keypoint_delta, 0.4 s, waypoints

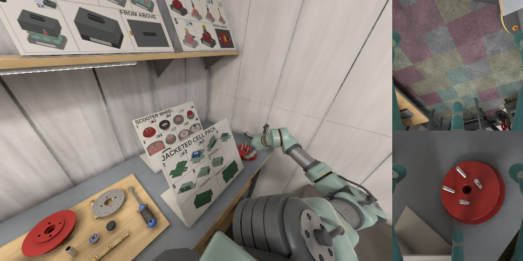R 315 489 638, -14 70 70, 60 62 -50, 136, tips 0 -76 147, 66 38 147, -66 38 146. L -638 255 -365, 0 100 0, 62 0 78, 142, tips 0 82 147, 71 -41 147, -71 -41 147. Base. Head -52 31. Camera 583, 0 52 85, 100 0 0

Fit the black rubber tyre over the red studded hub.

R497474517501537490511511458t500500500i500500500m501500500 L500501499499499501499499501 B500500500 E500500
